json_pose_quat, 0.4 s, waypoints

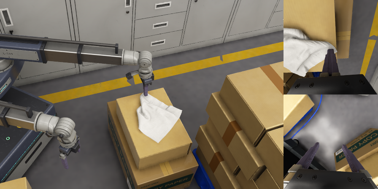R 599 -50 398, 0 0 -100, 0 100 0, 80. L 731 429 399, 8 2 -100, -71 71 -5, 0. Camera 1068 -523 1608, -22 60 -77, 91 42 6
{"right": {"position": [0.599, -0.050, 0.398], "rotation": [0.000, 0.000, -1.000, 0.000], "gripper": 0.080}, "left": {"position": [0.731, 0.429, 0.399], "rotation": [0.042, -0.383, 0.923, -0.008], "gripper": 0.000}}

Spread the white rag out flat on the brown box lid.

{"right": {"position": [0.599, -0.050, 0.399]}, "left": {"position": [0.733, 0.425, 0.424], "rotation": [0.237, -0.373, 0.896, -0.032]}}
